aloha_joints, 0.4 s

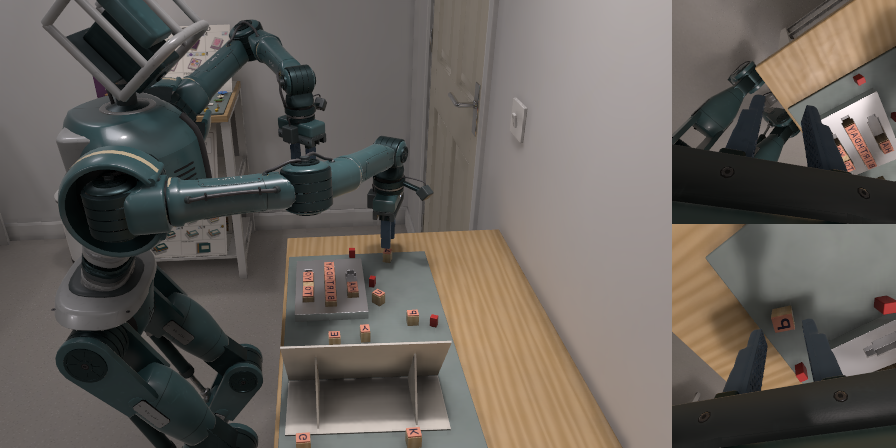R joints 90 -6 -101 53 -83 82 78, 528 67 69, 0 0 -100, -33 -94 0, 35. L joints 126 52 -113 127 -70 82 113, 346 190 194, 1 0 -100, 69 -73 1, 36. Torso joints 346. Base. Camera 373 -1108 751, 3 88 -48, 100 -5 -3
[2.200, 0.908, -1.977, 2.219, -1.214, 1.433, 1.964, 0.33, 1.575, -0.106, -1.756, 0.923, -1.450, 1.423, 1.353, 0.32, 0.346, 0.000, 0.000, 0.000]

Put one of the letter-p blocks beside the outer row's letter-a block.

[2.200, 0.908, -1.977, 2.219, -1.214, 1.433, 1.964, 0.33, 1.526, -0.121, -1.779, 0.885, -1.471, 1.384, 1.344, 0.32, 0.346, 0.000, 0.000, 0.000]
